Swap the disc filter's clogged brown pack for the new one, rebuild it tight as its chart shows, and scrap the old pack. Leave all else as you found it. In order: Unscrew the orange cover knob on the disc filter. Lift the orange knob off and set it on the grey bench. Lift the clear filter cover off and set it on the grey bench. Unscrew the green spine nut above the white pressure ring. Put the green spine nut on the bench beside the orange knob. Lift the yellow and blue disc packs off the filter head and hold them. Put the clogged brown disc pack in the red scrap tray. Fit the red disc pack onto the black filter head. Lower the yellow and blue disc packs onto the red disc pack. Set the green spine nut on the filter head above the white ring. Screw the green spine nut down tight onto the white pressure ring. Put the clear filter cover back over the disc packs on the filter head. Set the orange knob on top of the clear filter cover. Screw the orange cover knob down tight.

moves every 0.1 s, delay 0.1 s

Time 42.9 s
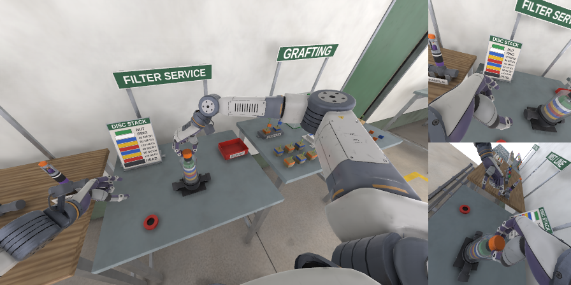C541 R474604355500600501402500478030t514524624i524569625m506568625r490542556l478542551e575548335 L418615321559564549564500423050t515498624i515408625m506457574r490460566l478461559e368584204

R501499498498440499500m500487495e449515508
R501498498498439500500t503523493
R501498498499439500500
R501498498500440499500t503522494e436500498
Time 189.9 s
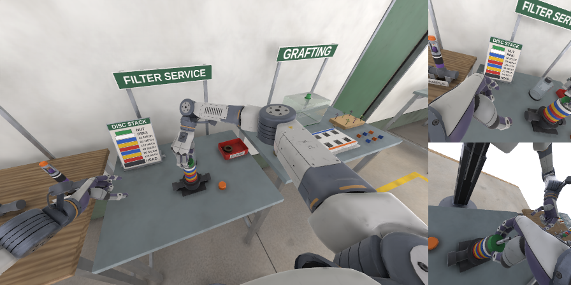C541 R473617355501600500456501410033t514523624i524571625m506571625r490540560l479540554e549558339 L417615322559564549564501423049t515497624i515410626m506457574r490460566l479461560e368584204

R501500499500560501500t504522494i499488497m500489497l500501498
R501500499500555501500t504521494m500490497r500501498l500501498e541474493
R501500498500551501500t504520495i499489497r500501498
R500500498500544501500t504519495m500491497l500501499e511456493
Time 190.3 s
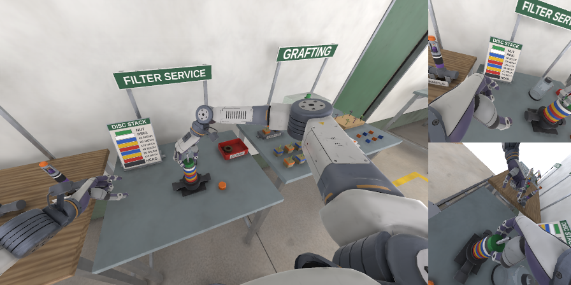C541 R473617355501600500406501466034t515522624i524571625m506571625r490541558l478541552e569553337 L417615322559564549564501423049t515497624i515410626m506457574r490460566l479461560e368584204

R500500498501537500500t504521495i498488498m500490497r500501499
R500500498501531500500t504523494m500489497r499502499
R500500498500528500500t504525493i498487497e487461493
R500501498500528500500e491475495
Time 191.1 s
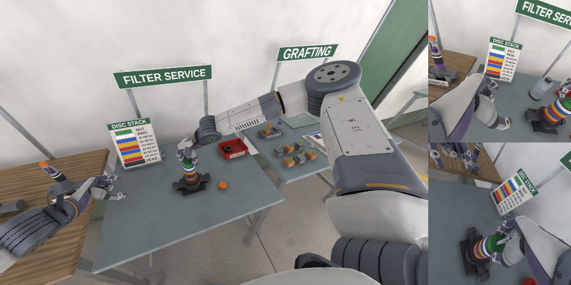C541 R473617355500600499415500553034t514522624i524571625m506570625r490543556l478542551e569533334 L417615322559564549564501423049t515497624i515410626m506457574r490460566l479461560e368584204

R499500499501549499500
R499500499501556499500
R499500499500560500500e451505505
R498500499500560500500
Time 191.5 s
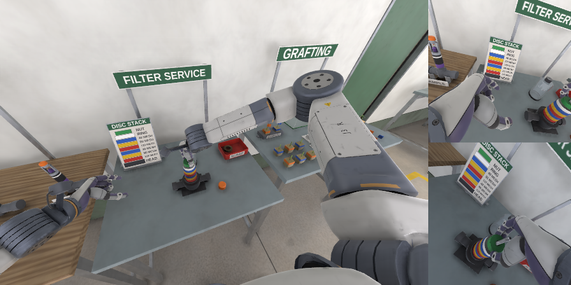C541 R473617355500600499460500592034t515522624i523571625m505570625r490543556l478542551e561537337 L417615322559564549564501423049t515497624i515410626m506457574r490460566l479461560e368584204

R498500500500561499500e446507500
R498500500500560499500
R499500500500560499500e450511495
R499500500500560499500
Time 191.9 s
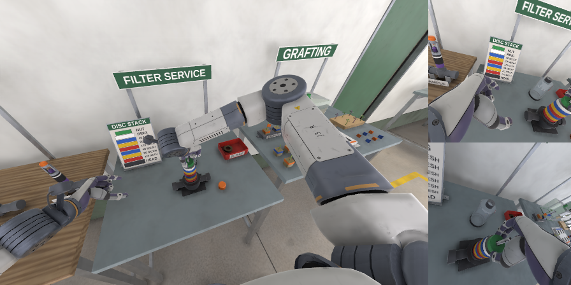C541 R473617355499600499536501593034t515522624i523571625m505570625r490543556l478542551e542541337 L417615322559564549564501423049t515497624i515410626m506457574r490460566l479461560e368584204

R499500501500560499500t504524494
R499500501500560499500e465514492
R499501501500560499500e466503489
R499500501500547499500
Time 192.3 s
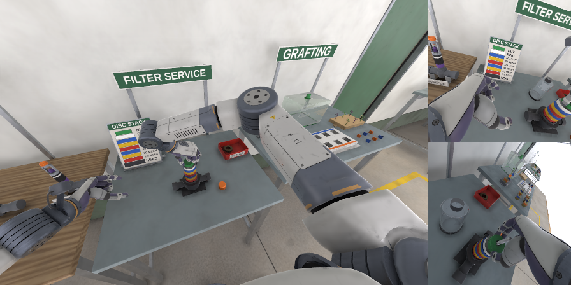C541 R473617354500600500595500532034t514522624i523571625m505570625r490543556l478542551e525546333 L417615322559564549564501423049t515497624i515410626m506457574r490460566l479461560e368584204

R500500501500526500500e487500496
R500500501
Rt504522494
hold
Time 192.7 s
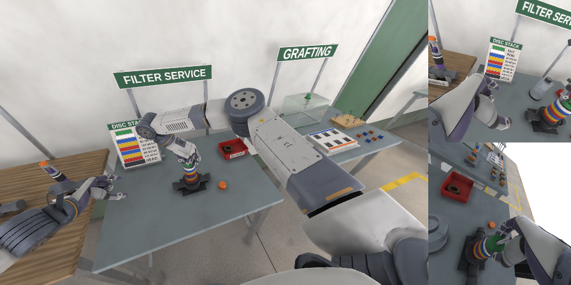C541 R473618354500600500600500499034t514522624i523571625m505570625r490543556l478542551e522546332 L417615322559564549564501423049t515497624i515410626m506457574r490460566l479461560e368584204

Rt503516496i499492498m500493498
R500500501500498500500t501505499i500498499m500498499
R500500501500494500500t500499500i500501500m500501500
R500500501500486500500t500497500i500503500m500503500
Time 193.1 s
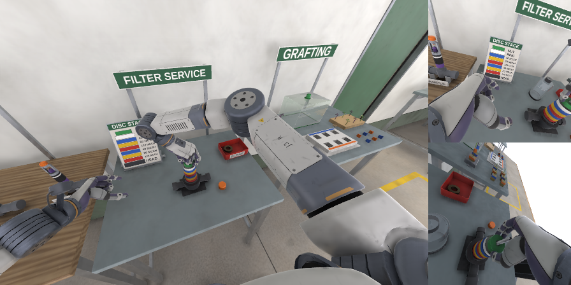C541 R473618354500600500600500501035t515521624i523572625m505571625r490543556l478542551e522546332 L417615322559564549564501423049t515497624i515410626m506457574r490460566l479461560e368584204

R500500501500476500500t500495500i500505500m500506500
R500500501500461500500t500493500i500508500m501508500r500499502l500500503e513483502
R500500501500449500500t500495500i500504500m501508500r500498506l501498505
R500500500500442500500t500498500m501503500r500499505l500499503
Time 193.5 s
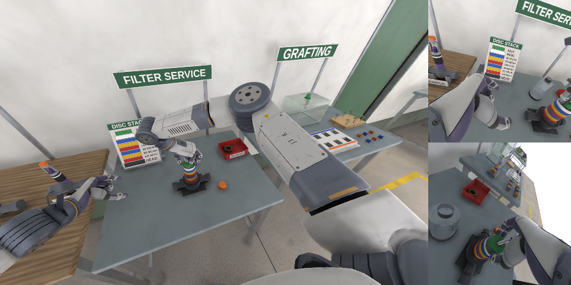C541 R473618355500600500593500537048t514515624i523579625m506578625r490542557l478542552e525543333 L417615322559564549564500423049t515497624i515410626m506457574r490460566l479461560e368584204

R501500499500440500500r501497504l501498505e534480505
R501500499500440500500r500498504e543489507
R501500500500441500500m500499500
R500500500500441500500r500500502l500500502
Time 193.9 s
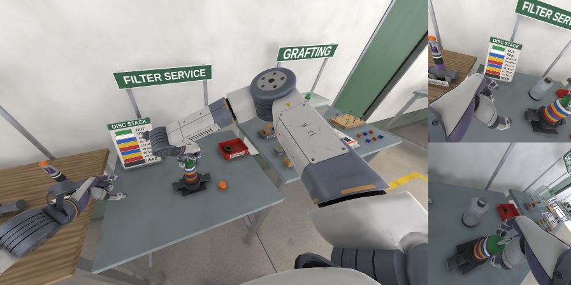C541 R473617355500600500540500592050t514514624i523579625m506580625r490539563l479539558e537536335 L417615322559564549564501423049t515497624i515410626m506457574r490460566l479461560e368584204

R500499500500440500500r500501501
R500499500500441500500r500501501e552497499
R500500500500441501500r500501501
R501500500500446501500r500500501e540497495
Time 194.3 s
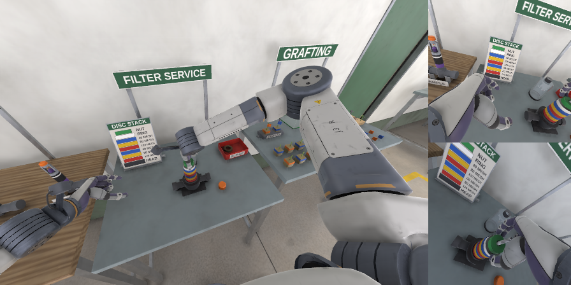C541 R473617354501600500455500589050t514514624i523579625m506579625r490540565l478539559e560535336 L417615322559564549564501423049t515497624i515410626m506457574r490460566l479461560e368584204

R501500501499449501500r500500501
R500500501499455500500
R500500502499462500500
R499499502500468501500
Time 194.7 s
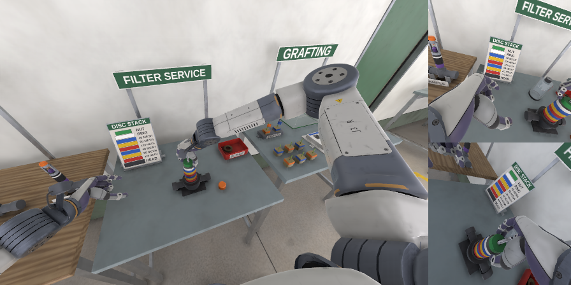C541 R473617354501600500412501548050t514514624i523579625m506579625r490540566l478539559e569533334 L417615322559564549564501423049t515497624i515410626m506457574r490460566l479461560e368584204

R499500502500470501500e509520503
R499500501500468501500e516540505
R501501501500465500500e513552506
R501500501500463500500
